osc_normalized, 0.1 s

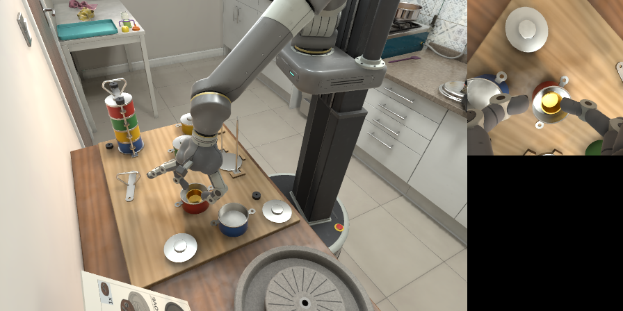R 534 360 106, 20 1 -98, 73 -67 14, 43, tips 0 -35 158, 30 124 157, 0 32 160, -30 121 161. Base. Camera 569 918 701, -19 -74 -64, -97 24 1

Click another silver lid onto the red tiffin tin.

[0.012, 0.092, 0.010, 0.030, -0.089, -0.059, 0.44, 0.000, 0.000, 0.000, 0.000, 0.000, 0.000, 0.000, 0.000, 0.000, 0.000, 0.017, -0.009, 0.000, 0.000, 0.000]
